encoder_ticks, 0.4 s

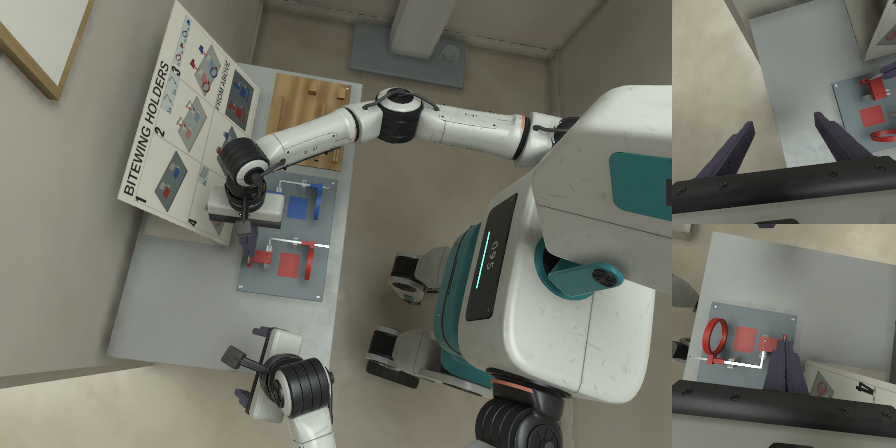R joints 79 0 -66 53 -97 90 -53, 545 72 91, -8 33 -94, 98 22 0, 1. L joints 102 65 -94 124 -100 84 64, 455 277 136, 34 3 -94, 8 -100 0, 98. Torso joints 363. Base. Camera 406 229 960, -2 -30 -95, -94 -32 11
2947,2046,1294,2650,941,3071,1450,1,3210,2791,976,3455,914,3003,2772,98,363,0,0,2048

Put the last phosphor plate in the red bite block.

2938,2048,1288,2655,933,3059,1448,0,3210,2791,976,3455,914,3003,2772,98,363,0,0,2048
